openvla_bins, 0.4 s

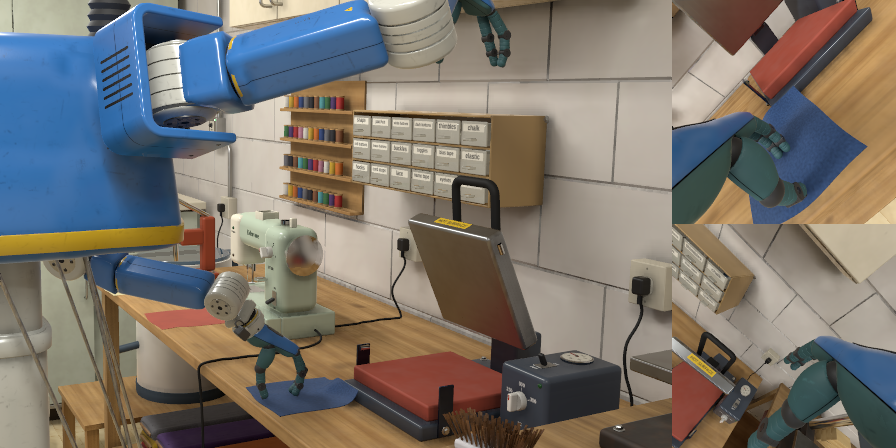R 218 -274 1424, -2 99 14, 88 -5 47, 96, tips 15 -12 123, 21 106 124, 4 106 125. L -110 326 1695, -2 99 14, -89 4 -44, 48, tips 15 -15 124, 21 -78 126, 4 -78 125. Camera 1346, 2 -99 -14

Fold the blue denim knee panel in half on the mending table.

128 128 128 128 128 128 255 128 128 128 128 128 128 128 128 128 128 134 129 128 128 128 127 128 128 128 128 128 128 128 128 128
